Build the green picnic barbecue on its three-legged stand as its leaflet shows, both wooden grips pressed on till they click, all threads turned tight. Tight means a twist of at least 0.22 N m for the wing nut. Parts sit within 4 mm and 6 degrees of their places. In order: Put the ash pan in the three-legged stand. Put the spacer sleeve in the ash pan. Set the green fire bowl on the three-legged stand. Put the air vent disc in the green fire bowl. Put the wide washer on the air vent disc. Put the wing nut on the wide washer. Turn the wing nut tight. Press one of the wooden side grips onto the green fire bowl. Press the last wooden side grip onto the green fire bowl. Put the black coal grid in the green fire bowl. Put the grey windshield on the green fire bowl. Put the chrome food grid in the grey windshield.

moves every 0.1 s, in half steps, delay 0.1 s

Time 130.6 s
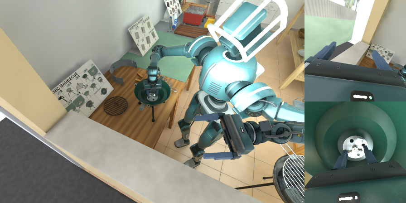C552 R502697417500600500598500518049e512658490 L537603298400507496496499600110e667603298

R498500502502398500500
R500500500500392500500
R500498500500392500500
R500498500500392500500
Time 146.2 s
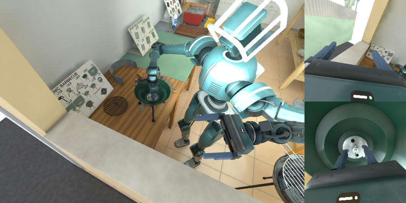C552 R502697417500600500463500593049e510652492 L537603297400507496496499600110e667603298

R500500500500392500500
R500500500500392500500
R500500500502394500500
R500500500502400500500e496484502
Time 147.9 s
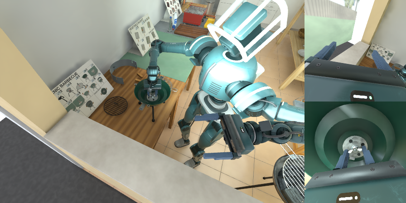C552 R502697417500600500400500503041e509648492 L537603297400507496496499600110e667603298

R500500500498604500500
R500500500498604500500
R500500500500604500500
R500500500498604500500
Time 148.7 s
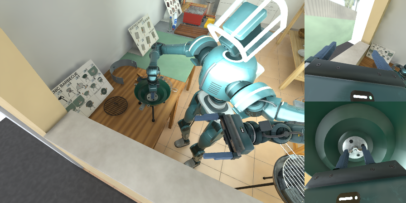C552 R502697418500600500498500600041e511653491 L537603298400507496496499600110e667603298

R500498498498604500500
R500498498498604502500
R500498498498604502500
R500498496498604502500
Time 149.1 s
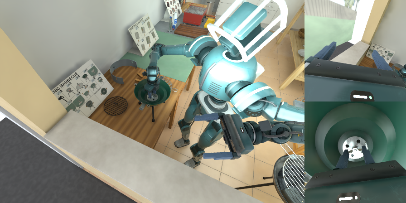C552 R502697418501600501567499574041e511655491 L537603298400507496496499600110e667603298

R500498496498598502500
R500498496498562502500
R500498496498524502510
R500498496498504502508
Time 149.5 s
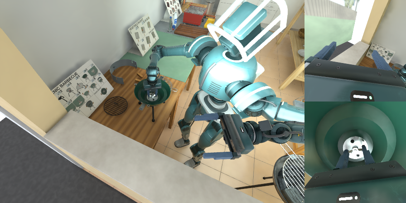C552 R502697418501600501598499519041e512657490 L537603298400507496496499600110e667603298

hold
hold
R500502502500492502500
R500500502500456500500
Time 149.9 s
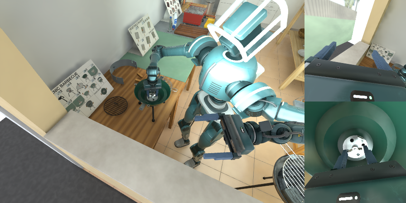C552 R502697417501600500599499517049e512657490 L537603297400507496496499600110e667603298

R498500500500416500500
R498500500500396500500
R500500500500392500500
R500500500500394500500e496482504
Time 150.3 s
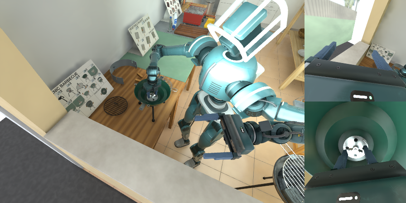C552 R502697417500600500578500563049e511656491 L537603297400507496496499600110e667603298

R500500500502394500500
R500500500502392500500
R500500500500392500500
R500500500500392500500
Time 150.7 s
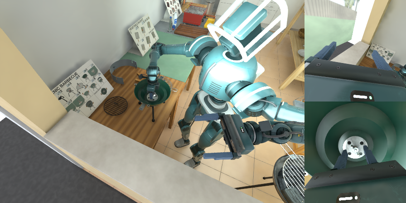C552 R502697417500600500511500599049e511653491 L537603297400507496496499600110e667603298

R500498500500394500500
R500500500500394500500
R500500500502392500500
R500500500502392500500
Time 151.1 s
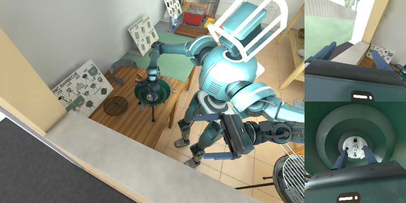C552 R502697417500600499438501578049e510651492 L537603297400507496496499600110e667603298

R500500500500392500500
R500500502500392500500
R500500500502394500500
R500500500502394500500
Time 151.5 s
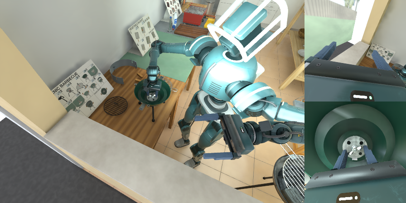C552 R502697417500600500401500511049e510649492 L537603297400507496496499600110e667603298

R500500500500392500500
R500500500500392500500e498484504
R500500500502392500500
R500498500502392500500
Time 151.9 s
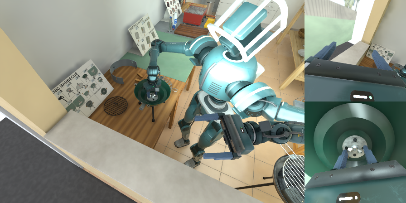C552 R502697417500600500422500437049e509647493 L537603298400507496496499600110e667603298

R500500500502394498500
R500500500500394498500
R500502500500400500481
R500510500500436500500
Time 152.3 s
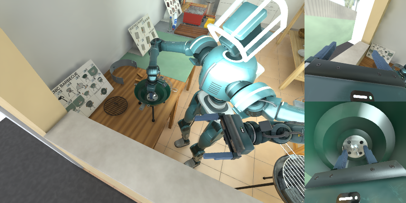C552 R502697417501600500489500401049e509645492 L537603297400507496496499600110e667603298

R500516500500476500500
R500512500500496500500
hold
R500502500
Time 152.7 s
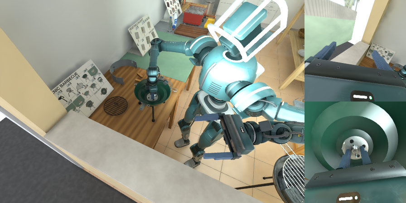C552 R502699417500600499518499402030e509645493 L537603297400507496496499600110e667603298

R500500500500500500470
hold
hold
R500500500
hold
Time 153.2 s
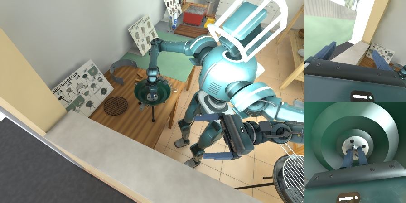C552 R502700418500600500518499402018e509645493 L537603298400507496496499600110e667603298

hold
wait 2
R500500498500544500500
R500500498500590500500
R500500498500608500500
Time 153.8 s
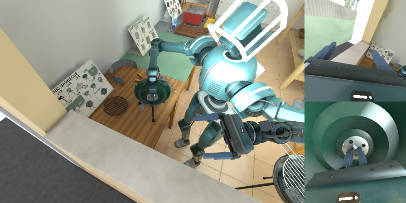C552 R502700418500600500497500400017e509646493 L537603298400507496496499600110e667603298

R500500498498610500500
R500500498498610500500
R500500498498610500500e502504502
R500500498498610502500
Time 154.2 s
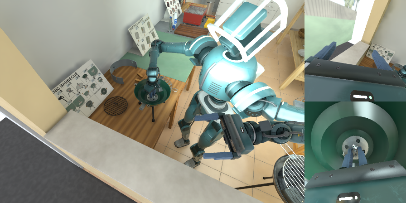C552 R502700418501600500426501432017e510648492 L537603298400507496496499600110e667603298

R498500496498610502500
R498500496498610502500
R498500496498610502500
R498500498498610502500
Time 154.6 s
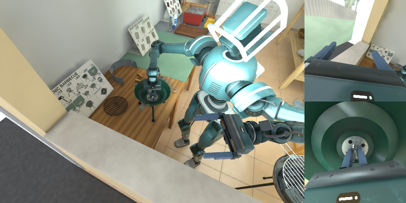C552 R502700418500600500400500505017e510650492 L537603298400507496496499600110e667603298

R498500500498610500500
R500500502498610500500
R500500502500604500500
R500500500500568500500e498498496
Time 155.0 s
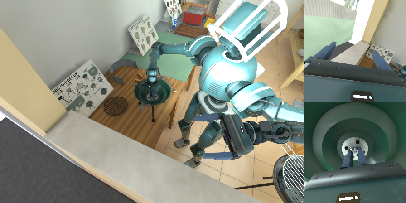C552 R502700417500600499433501574016e511652492 L537603298400507496496499600110e667603298

R500500500500530500500
hold
hold
hold
R500500500500546500500
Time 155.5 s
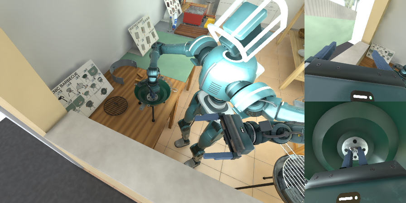C552 R502700417500600500449500586017e511652492 L537603297400507496496499600110e667603298

R500500500500580500500
R500500500498564500500
hold
hold
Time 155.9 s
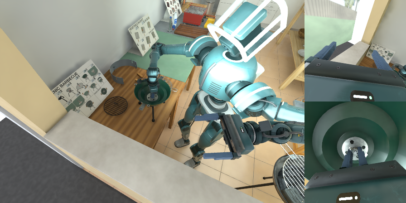C552 R502700418500600500481500598017e511653492 L537603297400507496496499600110e667603298

R500500500500506500500
hold
hold
R500500500500506500513
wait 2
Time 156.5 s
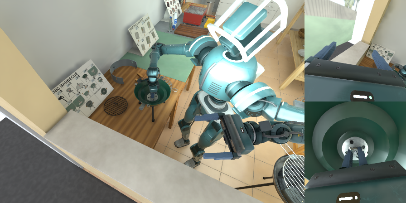C552 R502700418500600500484500599019e511653492 L537603297400507496496499600110e667603298

hold
hold
hold
R500480498
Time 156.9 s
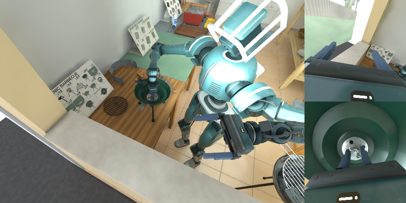C552 R502700418500600500486500599030e511653492 L537603297400507496496499600110e667603298

R500460498
R500446500
R500442500
R500434500e486458497
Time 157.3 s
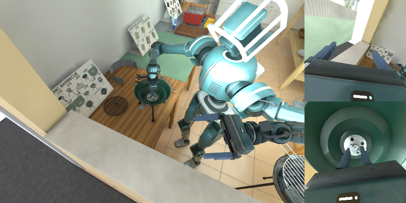C552 R502691417500600500486500599030e510651491 L537603297400507496496499600110e667603298

R500430500e484438497
R500438500e488436499
R500454500e494450504
R500476500
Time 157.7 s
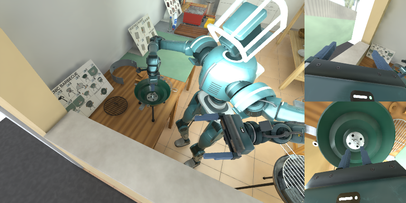C552 R502678417500600500485500599030e507640491 L537603297400507496496499600110e667603298

R500492500
hold
hold
B498502495
B494505482
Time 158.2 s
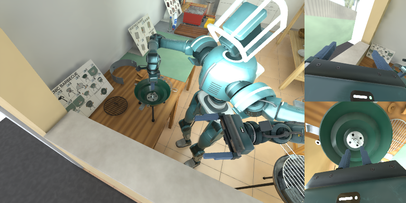C552 R502676417500600500486500599030e507637491 L537603298400507496496499600110e667603298

B487511464
B482516449
B479518440
B479518440
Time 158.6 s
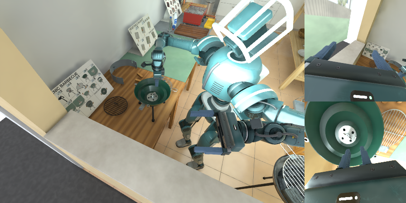C552 R511676426500600500497500600030e521637497 L532603303401507508508499600110e662603290

B482516447
B487512461
B493506480
hold
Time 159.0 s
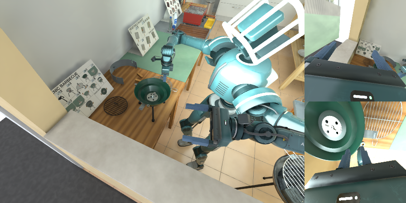C552 R524676436500600500511500599030e545637505 L527603311403507521521499598110e653603279

hold
hold
hold
hold
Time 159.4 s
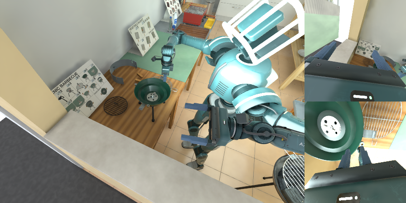C552 R523676436500600500511500599030e547637506 L527603311403507521521499598110e652603279

R485500523502504502500
R469500548502510504503
R454500571504516504500
R445500583504518506503
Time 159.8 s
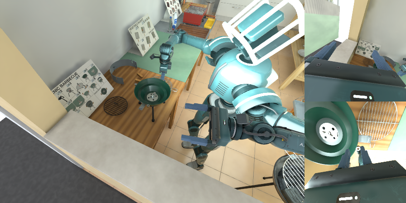C552 R519676442498600501516499599033e549637508 L527603311403507522522499598110e652603279

R440500591506520506500
R440502593506520506500
R440510593506520508500
R442522591506522508503
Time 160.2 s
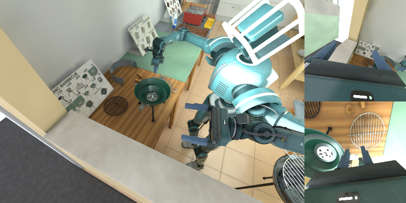C552 R506676461495600505530497595035e556636515 L527603311403507522522499598110e652603279

R445534587506522508500
R447546583506520508500
R449558577505520510500
R452566571503520510500
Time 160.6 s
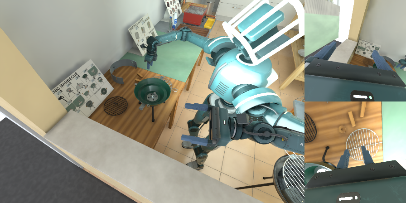C552 R495684479490599510545496589038e560637518 L527603311403507522522499598110e652603279

R454572567503520510500
R456574565503520510503
R456576563503520510500
R456576563503518510504
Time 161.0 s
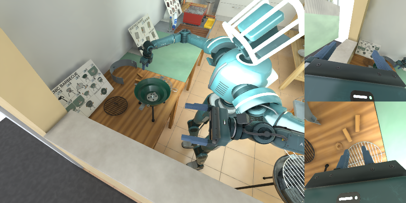C552 R485699494485598514558497582041e561641518 L527603311403507522522499598110e652603279

R458574562503518510500e483520485
R460570558504518508500e481520481
R467556546504514508500e485518483
R476540531502510506500
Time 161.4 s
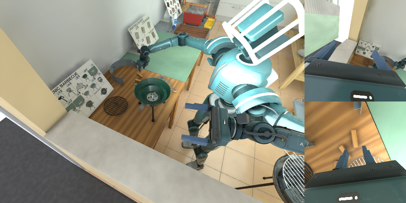C552 R476715507482597518568499573042e558646515 L527603311403507521522499598110e652603279

R487520515
hold
hold
hold
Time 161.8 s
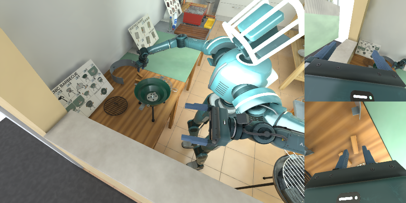C552 R474718510481596519571500571042e556648513 L527603311403507522522499598110e652603279

R500502500
hold
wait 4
R498498498
hold
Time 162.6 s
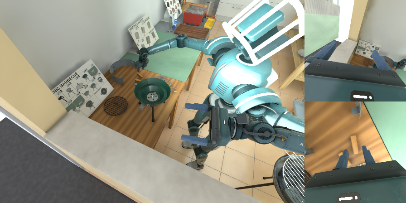C552 R474719510481596519570500571042e557648513 L527603311403507522522499598110e652603279

hold
hold
R496526500500504500500
R492550500500506500500
R488564501502506500500
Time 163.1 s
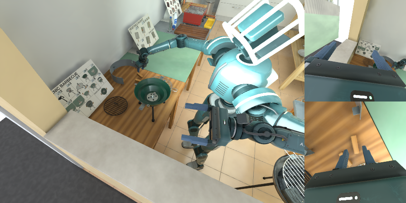C552 R473720510481596519571500570042e556649512 L527603311403507522522499598110e652603279

R488562505502506502500
R492552508
R494538508
R496520504
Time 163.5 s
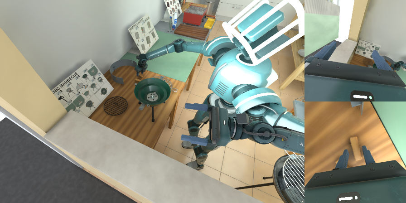C552 R471733510481596521574500567042e552655506 L527603311403507522522499598110e652603279

hold
hold
hold
hold
R500500500500500500460
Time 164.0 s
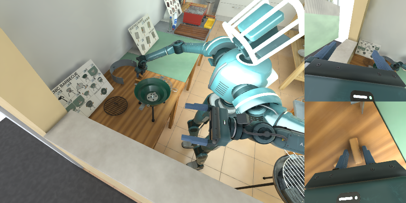C552 R471735511481596521574500567042e551656505 L527603311403507522522499598110e652603279

R500500500500500500460
R500500500500500500461
hold
hold
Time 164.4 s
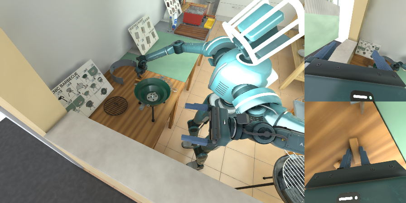C552 R471735511481596521574500567022e551656505 L527603311403507522522499598110e652603279

hold
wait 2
R502476496
R509452491500498500500
R524434473500496500500
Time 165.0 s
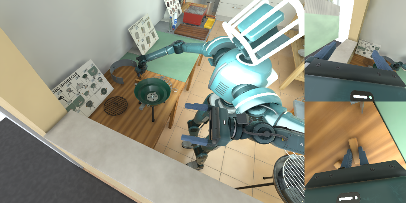C552 R471734511481596521574500567021e552655506 L527603311403507522522499598110e652603279

R541430456498494498500
R551430445498492498500
R556430441500490498500
R558430439500490500500
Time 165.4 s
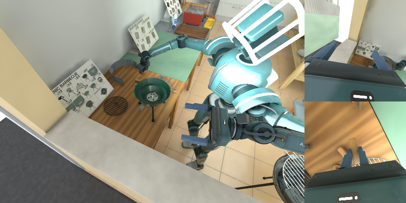C552 R478719503480596520571500571021e559648514 L527603311403507522522499598110e652603279

R558430437498490500500
R558430437498490498500
R558428437500492498500
R558430437500492498500
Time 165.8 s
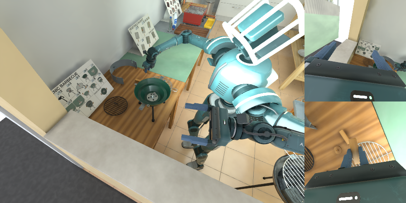C552 R491704490478596518565501576021e566643520 L527603311403507522522499598110e652603279

R558430437498490498500
R558428439498490498500
R558430437500490498500e494476500
R558432435500490498500
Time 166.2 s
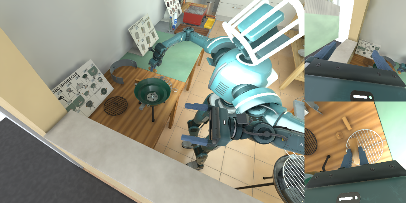C552 R503689477477596516560500580021e568639522 L527603311403507522522499598110e652603279

R560436434500490498500
R566450428498490498500
R569468424498490498500
R569494424500490498500
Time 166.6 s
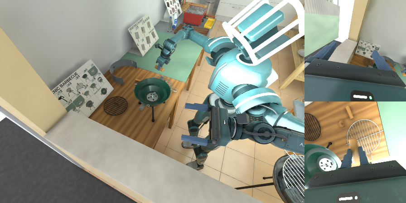C552 R516676464477596515554500584021e565635521 L527603311403507522522499598110e652603279

R564514430500490498500
R551524445500492498500
R536522460498494500500
R519514479
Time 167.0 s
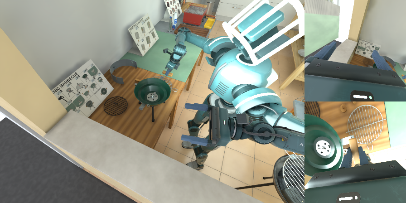C552 R530677450476596514548500588021e557637515 L527603311403507522522499598110e652603279

hold
R500502500500500498500
hold
R500500500
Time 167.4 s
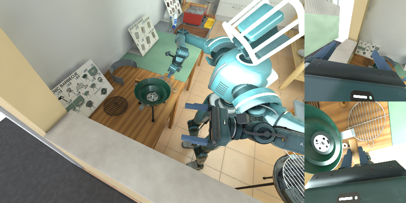C552 R532679447476596513547500588021e555638514 L527603311403507522522499598110e652603279

hold
hold
R484502507
R469504516500498500500
R461506520500496500500
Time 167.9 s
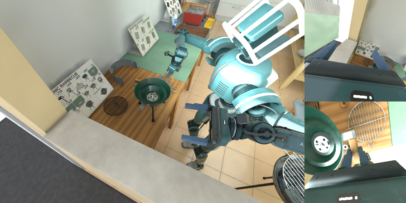C552 R530679448476596513547500588021e556638514 L527603311403507522522499598110e652603279

R461504520
R461504520502498502500
R465506518502498502500
R477512511
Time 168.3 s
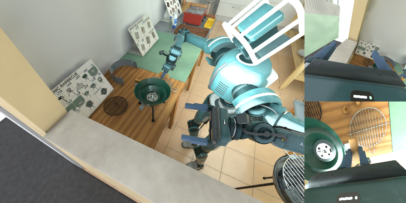C552 R522680452476596513545500589021e558638516 L527603311403507522522499598110e652603279

R492514506
R498514500
R500512500
R500512500
